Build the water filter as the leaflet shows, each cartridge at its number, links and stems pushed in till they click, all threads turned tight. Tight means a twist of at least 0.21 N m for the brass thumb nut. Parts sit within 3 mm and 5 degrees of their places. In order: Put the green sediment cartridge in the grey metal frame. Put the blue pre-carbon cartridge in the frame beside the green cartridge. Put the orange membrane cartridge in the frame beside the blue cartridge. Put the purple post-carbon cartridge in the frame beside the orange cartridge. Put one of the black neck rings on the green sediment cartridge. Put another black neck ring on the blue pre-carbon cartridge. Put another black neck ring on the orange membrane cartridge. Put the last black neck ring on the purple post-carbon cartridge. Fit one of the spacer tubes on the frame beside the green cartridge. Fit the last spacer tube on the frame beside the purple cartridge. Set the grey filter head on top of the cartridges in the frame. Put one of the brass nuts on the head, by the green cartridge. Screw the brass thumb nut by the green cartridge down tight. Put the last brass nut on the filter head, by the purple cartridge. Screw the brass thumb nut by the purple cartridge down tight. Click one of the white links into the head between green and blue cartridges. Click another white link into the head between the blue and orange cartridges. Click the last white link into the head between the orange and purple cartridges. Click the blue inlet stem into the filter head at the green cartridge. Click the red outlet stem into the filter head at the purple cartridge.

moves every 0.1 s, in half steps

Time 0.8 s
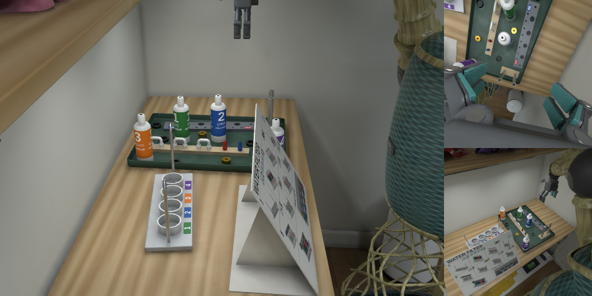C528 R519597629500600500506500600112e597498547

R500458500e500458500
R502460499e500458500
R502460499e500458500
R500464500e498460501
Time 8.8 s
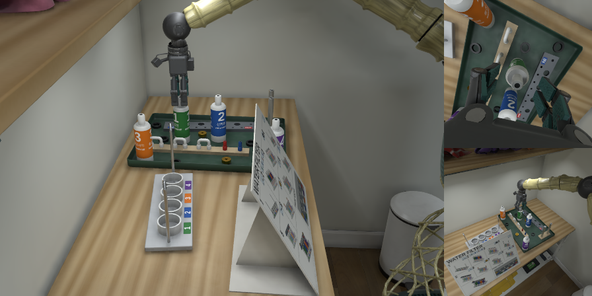C528 R468647607501600500497500600076e578543626

R502564500e487530505
R500552498e489528506
R502538500
R502524498
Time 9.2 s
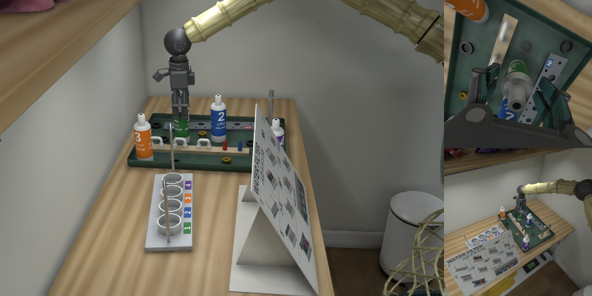C528 R468658607500600500497500600076e576549627

R502510498
hold
hold
R500498500500500500460
R500498500500500500460
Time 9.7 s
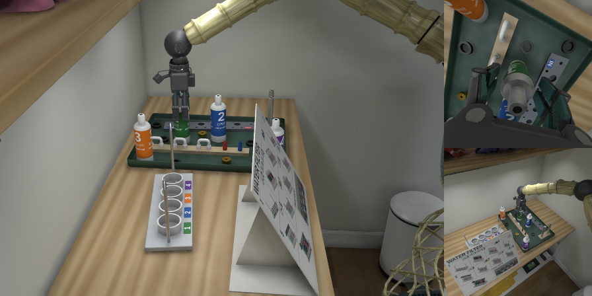C528 R468658607500600500497500600075e575550627

R500498498500500500460
R502498498500500500460
R502500500500500500490
R500500500500500500490
R500500500500500500490
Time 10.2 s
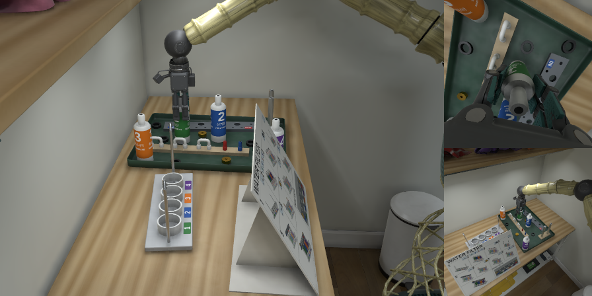C528 R468658607500600500497500600050e575550627

hold
hold
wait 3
R500486498
R502470498
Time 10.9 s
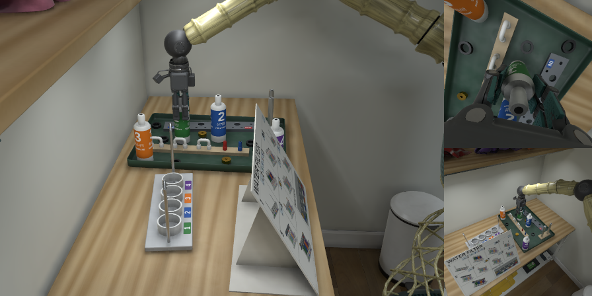C528 R468658607500600500497500600050e575549627

R504446491
R507430482
R509426465500498500500
R514436450500496500500e514464489
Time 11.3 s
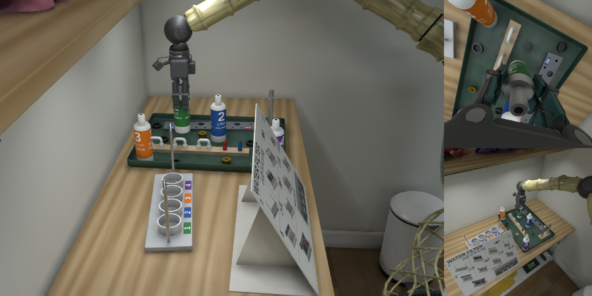C528 R469645603500600500497500600050e578542625

R519446435500492500500e513466485
R523454426500486498500e510468480
R528464410500480498500e507468474
R528472400500476500500e504470471
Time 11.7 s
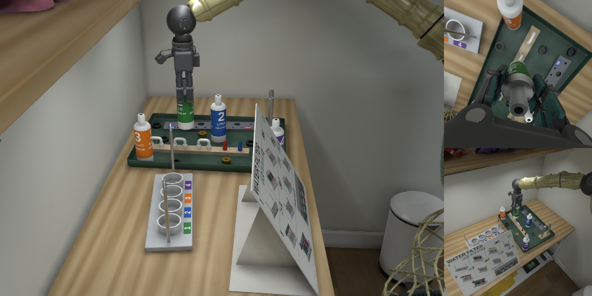C528 R473636590500600500489500599050e581534621

R529480394500472500500e501476467
R529484392500472500500e497480464
R525486393500472500500e494484460
R522486389498472500500e489488455
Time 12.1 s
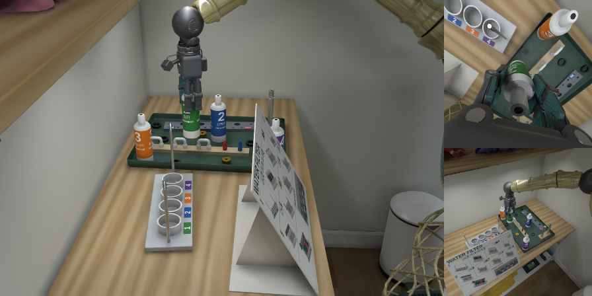C528 R480632564500600501467499594050e580530613

R516488390500472498500e484496452
R508488390500472500500
R502488389500472500500
R498488390498474500500
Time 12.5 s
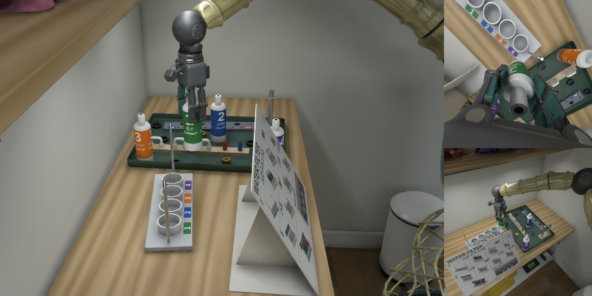C528 R482630541500600501448499585050e576529601

R493488389498474500500e475516438
R486488391500472500500e472524434
R480488392500472500500e470526426
R476490393498472500500e472530422
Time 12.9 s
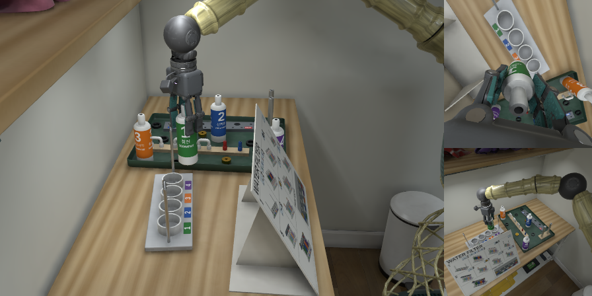C528 R479627517501600500431500573050e570533586

R476494393498474502500e472536422
R475500397500476502500
R474510405500480500500
R478520415500484500500
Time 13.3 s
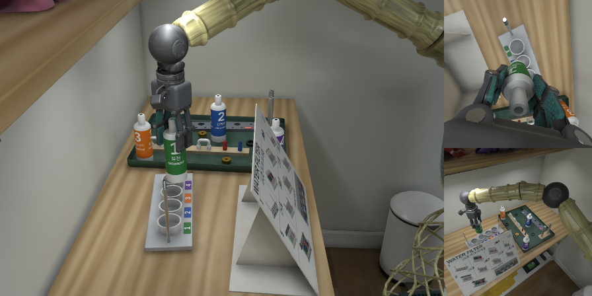C528 R473628495501600500419501559050e565542567

R482536432498490502500
R487546448
R491554467
R494558483e487534484
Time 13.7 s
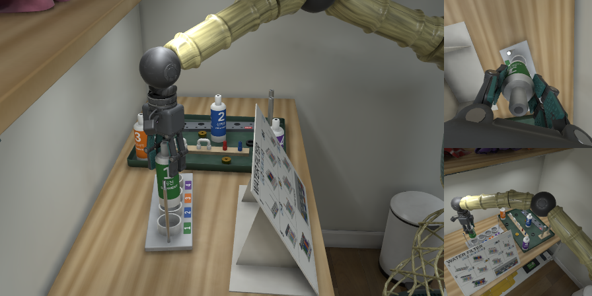C528 R470636484501600500417501555050e561551556

R499546494e487528499
R500528500
R500512500
R502506500
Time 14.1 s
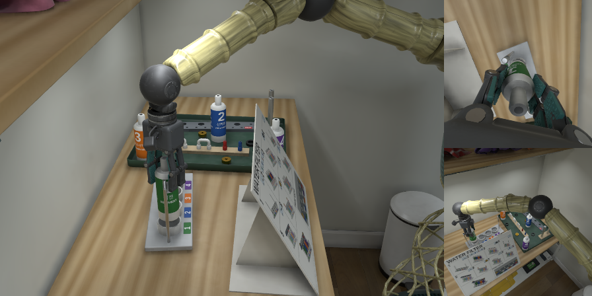C528 R469645482500600500417500556050e559556556

hold
hold
hold
hold
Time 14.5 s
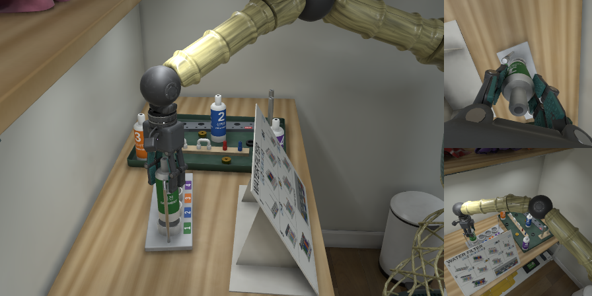C528 R470645482500600500417500556050e559556556

R498506500
R498514502
R498520502
R498522502
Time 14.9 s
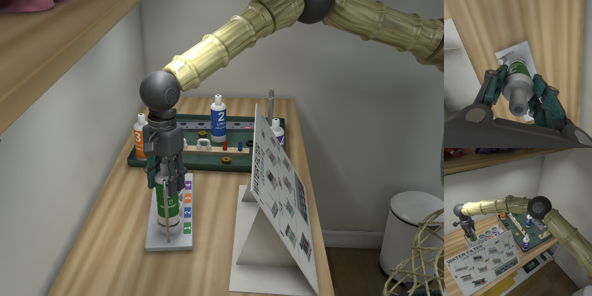C528 R469649483500600500417500556050e559557556

R500526500
R502528500
R502524500
R500516500
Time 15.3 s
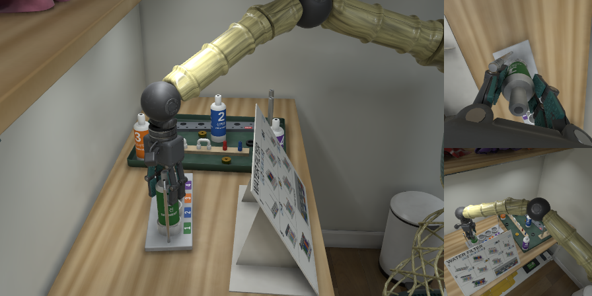C528 R469655483500600500417500556050e558560555

R500506500
hold
hold
R500502500500500500516
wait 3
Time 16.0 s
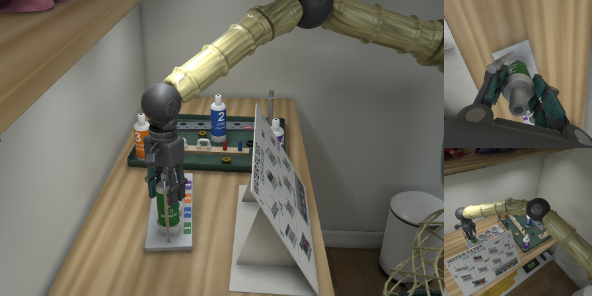C528 R469655483500600500417500556050e558560555

hold
hold
hold
hold
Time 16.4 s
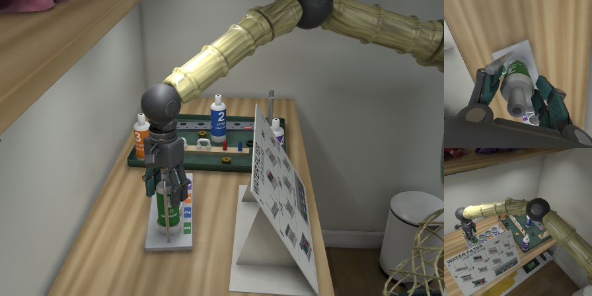C528 R469656483500600500417500556066e558561555

R502492500
R500480500
R500456500
R502432500
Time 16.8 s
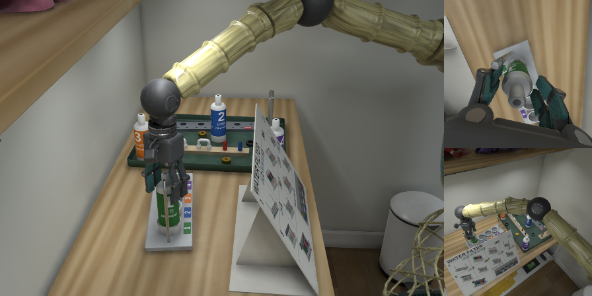C528 R469653483500600500417500556066e559558555

R502418502e511466506
R503414504e512466508
R506428521502500500510e512464520
R512448547e513458542
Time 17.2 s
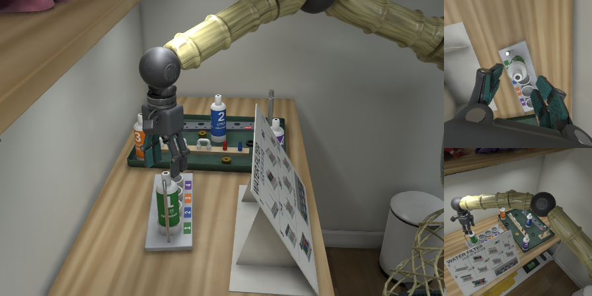C528 R470634485500600500417500556069e562550558

R517472574
R520486596
R524496605500500498500
R526498607e520470596
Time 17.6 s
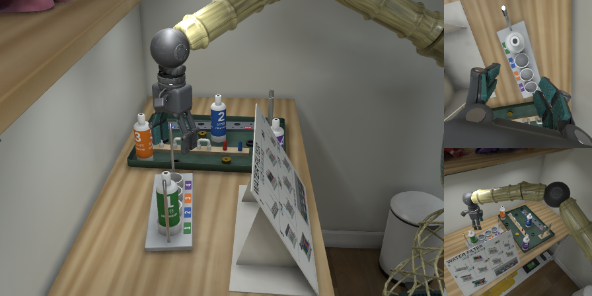C528 R474630503500600500417500555076e566540575

R526498605e522476596
R526498605
R526498605
R526498607
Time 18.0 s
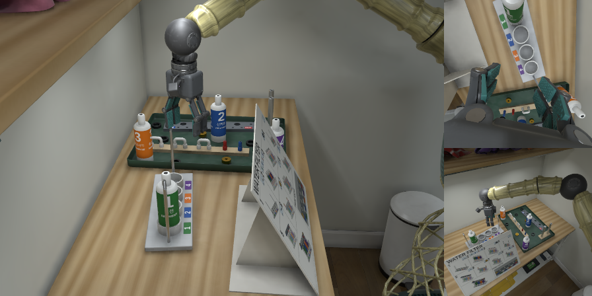C528 R480630526500600500417500555076e571535595

R526498605e532486585
R526498607e532492585
R526498607e535492583
R526498605e536494576
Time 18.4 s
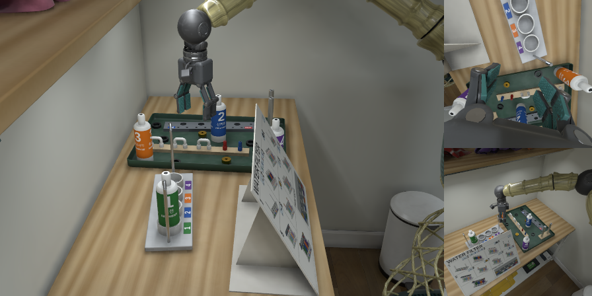C528 R485630549500600500417500555076e579532613

R526498605e538496576
R526498605e540500575
R526498607e544500573
R526498605e543502569
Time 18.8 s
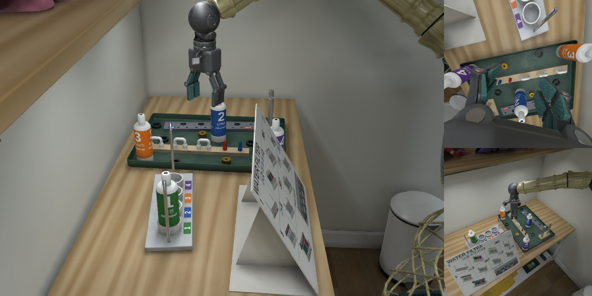C528 R491630572500600500417500555076e588531630

R526496605e545504568
R526498605e544508566
R525500603e546510562
R525502601e543514561
